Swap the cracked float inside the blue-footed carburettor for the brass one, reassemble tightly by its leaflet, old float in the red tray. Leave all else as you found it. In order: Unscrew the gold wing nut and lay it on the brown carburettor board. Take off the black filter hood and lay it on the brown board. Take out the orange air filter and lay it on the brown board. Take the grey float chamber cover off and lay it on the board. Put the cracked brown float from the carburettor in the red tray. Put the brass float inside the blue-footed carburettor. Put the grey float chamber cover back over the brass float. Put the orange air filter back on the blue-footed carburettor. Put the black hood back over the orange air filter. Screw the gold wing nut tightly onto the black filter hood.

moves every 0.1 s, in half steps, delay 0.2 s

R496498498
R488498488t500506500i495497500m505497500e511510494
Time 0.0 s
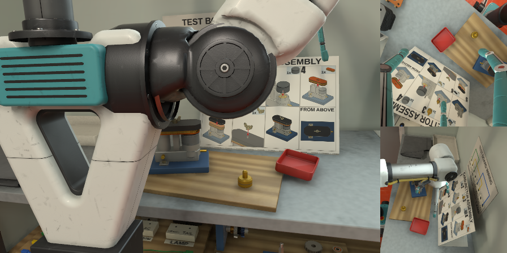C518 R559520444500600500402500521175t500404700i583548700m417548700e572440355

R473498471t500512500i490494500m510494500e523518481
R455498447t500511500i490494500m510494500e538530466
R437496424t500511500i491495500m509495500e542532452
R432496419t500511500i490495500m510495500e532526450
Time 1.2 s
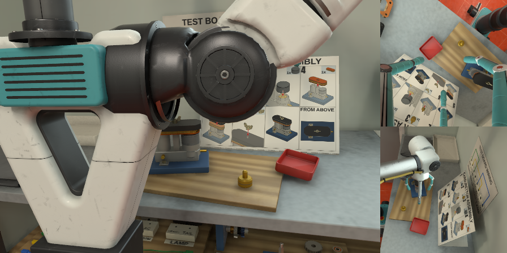C518 R546520428500600500402500521101t500444700i550529700m450529700e577444345

Rt500512500i490494500m510494500
Rt500512500i490494500m510494500
R494496498t500512500i489494500m511494500
Rt500513500i489494500m511494500
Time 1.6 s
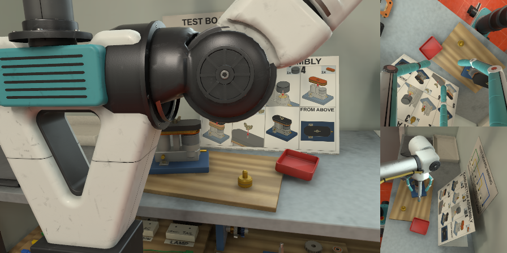C518 R546520428500600500402500521071t500460700i537521700m463521700e577444345

Rt500506500i489494500m511494500
R496496498t500506500i495497500m505497500
Rt500502500
Rt500511497i489493496m511493496
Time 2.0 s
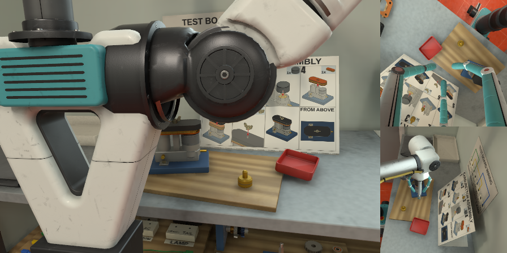C518 R545520428500600500402500521041t500473700i523514700m477514700e577444345

Rt500501500i498498500m502498500
B500501500
B500507500
Rt500499500i501501500m499501500 B500517500
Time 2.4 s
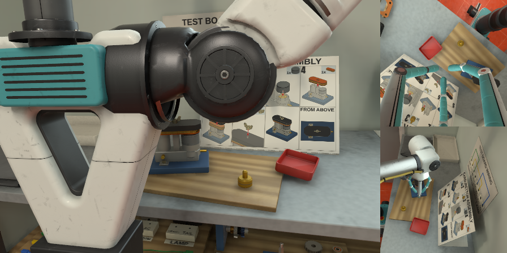C518 R545520428500600500402500521029t500479699i518510699m482510699e577444345

B500530500
B500541500
B500550500
B500556500
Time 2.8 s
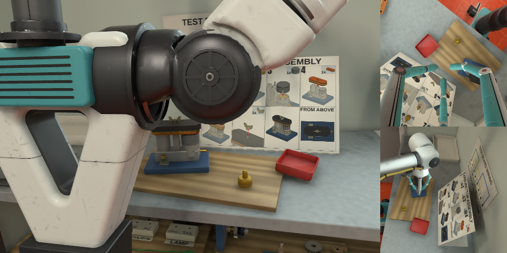C518 R538520430499600500402499521034t500477700i520511699m480511699e570444347

B500561499
B500563499
B500564500
B500562500
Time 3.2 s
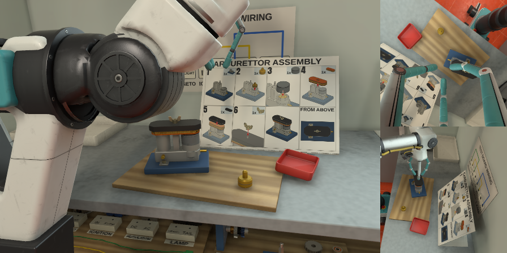C518 R511519436500600500402500521034t500477700i520511699m480511699e545443352

B500559500
B500553500
B500545500
B500535500
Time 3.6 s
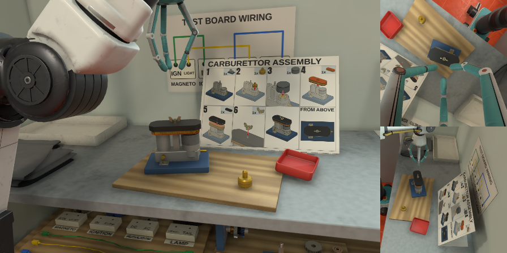C518 R485519441500600500402500521034t500477700i520511699m480511699e520444357

B500525500
B500513500
hold
hold
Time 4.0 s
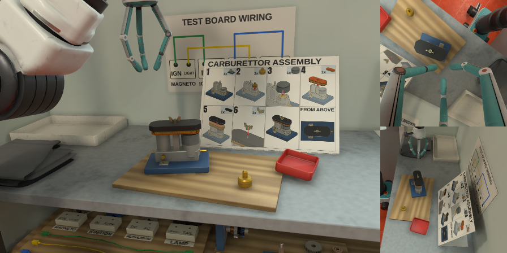C518 R471519444500600500402500521034t500477700i520511699m480511699e505445360

hold
hold
hold
hold
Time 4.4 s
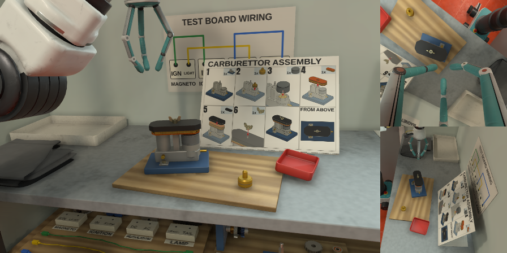C518 R473520444500600500402500521034t500477700i520511699m480511699e504445360

R503512497501506498500 B500500500
R522534494501514498500
R547564487500528500500
R563588485500538500500
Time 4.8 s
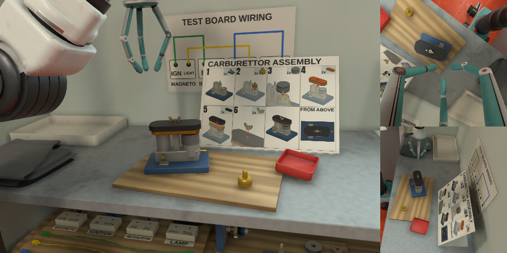C518 R472521444500600500403500523034t500477700i520511699m480511699e503444360

R565604484500544500500
R558610485500544500500e537546489
R539594490500538500500e529538497
R520572493501528498500e520526504
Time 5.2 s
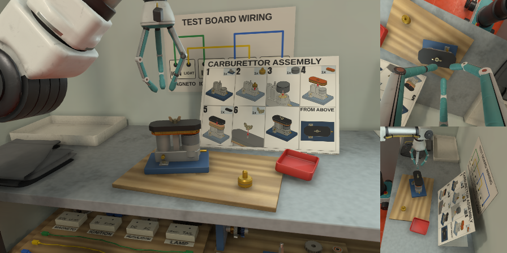C518 R482535442500600500409500542034t500477700i520511699m480511699e508449358

R506542496501516498500
hold
hold
R498502499500502500500
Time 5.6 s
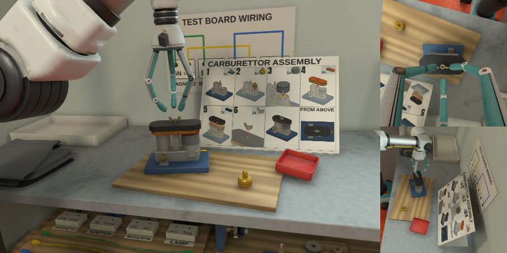C518 R486546441500600500416500554034t500477700i520511699m480511699e511453358

hold
R496498498
R496500498
R499512497
R502528496
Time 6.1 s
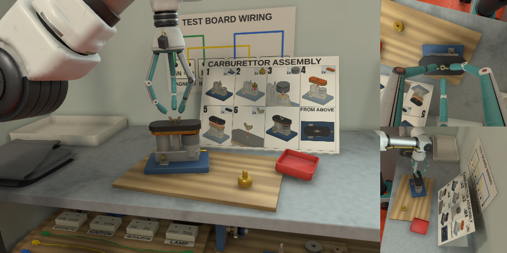C518 R486547441500600500417500556034t500477700i520511699m480511699e511453358

R502538496
R499538497t500503500i498499500m502499500
R496526498t500508500i493496500m507496500
Rt500512500i490494500m510494500
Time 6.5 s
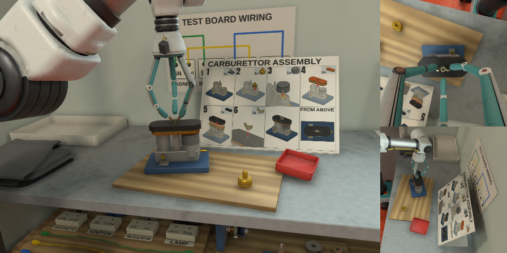C518 R487551441500600500417500556034t500477700i520511699m480511699e512454359

Rt500503500i498499500m502499500
Rt500505498i494497498m506497498
R498498499t500507497i491495496m509495496
R498498499500492500500t500505498i494497498m506497498
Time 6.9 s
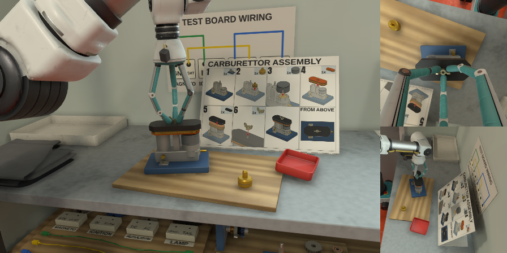C518 R486554441500600500417500556015t500486700i512507700m488507699e513455360

R498498499500450500500t500505499m505497499
R498496499500404500500t500505499i495499499m506495498
R498496499500366500500t500507498i494498498m507494497
R497498501500348500500t500508497i494497498m509494496
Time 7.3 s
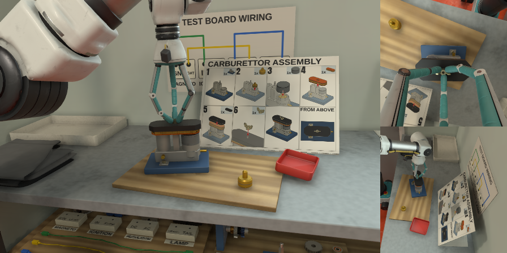C518 R487554441500600500413500550011t500488698i510505698m490506698e513456360

R497498501500342500500t500509497i493495497m511493496e535558499
R496496500500340500500t500509497i491494497m512492495
R496496500500338500500i491495497
R496496500500338500500m510492496
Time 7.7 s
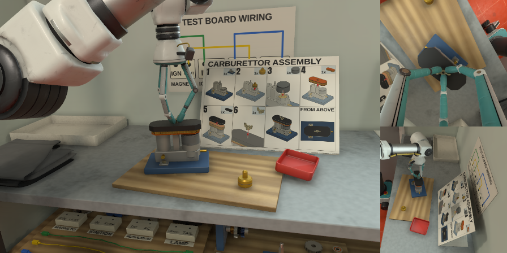C518 R487554441500600499403500476009t500488698i509505698m490506698e518463360

R496496500500338500500
R496496500502338501500
R494496500502338501500e520544498
R494496500500338500500
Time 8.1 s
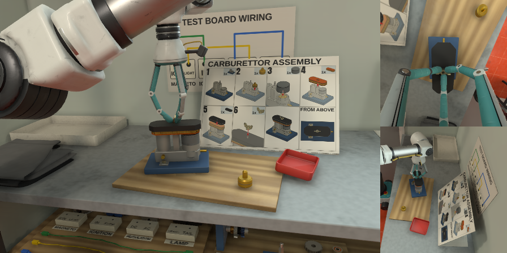C518 R487554441500600499456499410009t500488698i509505698m490506698e521469360

R494496500500338500500m510491495
R494498498500338500500
R494498498500338500500e514536497
R494496498500338500500
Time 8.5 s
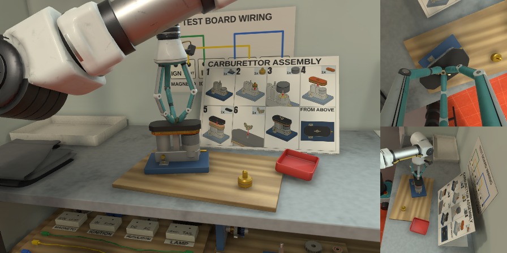C518 R487554441500600500541500409009t500489698i509505698m490506698e523474361

R494496498500336500500
R495496496500336500500
R495496496498338499500m511490495e511528500
R495498496498338499500
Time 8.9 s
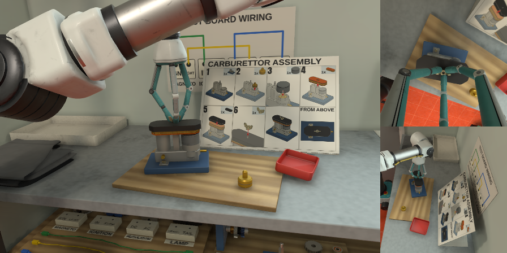C518 R487554441500600500597500474009t500489698i508505698m490506698e525478361

R495498496498338499500
R497496497500338500500
R497496497500340500500
R497496497500348500500
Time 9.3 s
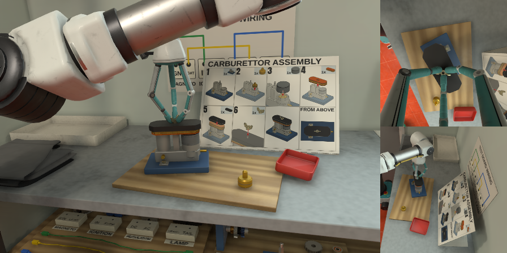C518 R487554441501600500581499559009t500489698i508505698m490506698e526480362

R499498497498388499500e506518500
Rt500507498i494496498m509493496
R499496497498472499500t500502499i498499499m503497499
R499496497500490500500t500499500i501500500m499500500
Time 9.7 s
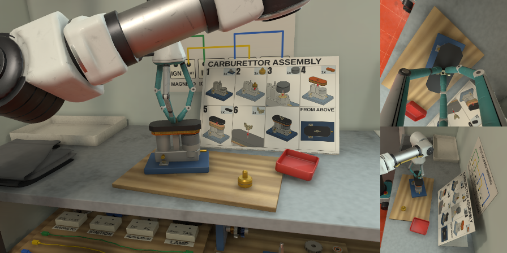C518 R486554441500600500513500599009t500489698i508505698m490506698e527482362

Rt500499500i501501500m499500500
Rt500498500i501501500m499501500
Rt500497500i502501500m498501500
Rt500493500i506503500m495503500
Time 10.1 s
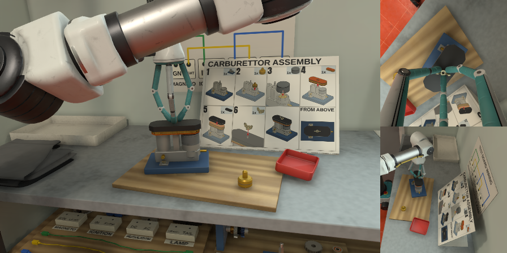C518 R486554441500600500500500600012t500488698i509506698m488507699e527483362

R498498499t500490500i509504500m493504500
Rt500490501i507504501
Rt500496501i504502501
Rt500500501i502501501
